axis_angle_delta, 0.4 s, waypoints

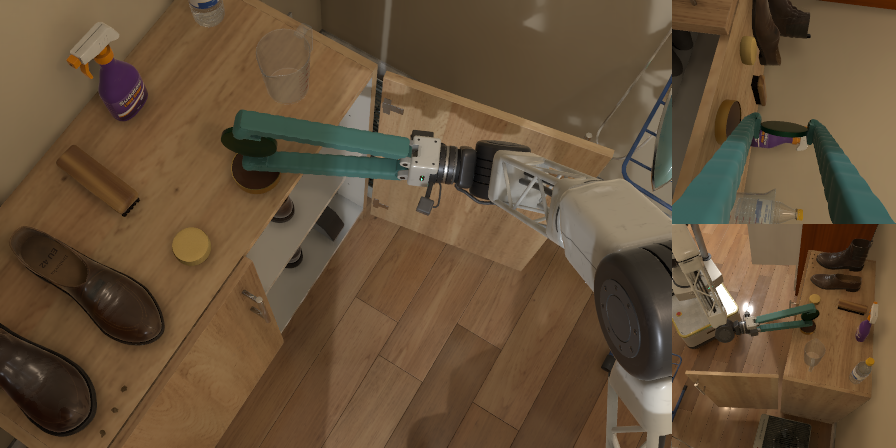R 985 384 938, 34 94 0, 1 0 100, 94. Camera 419 358 2045, 33 -7 -94, -22 -98 -1

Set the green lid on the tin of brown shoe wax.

position: 0.0 0.2 -0.9; rotation: 0.34 0.94 0.00 39.0; gripper: 8.4
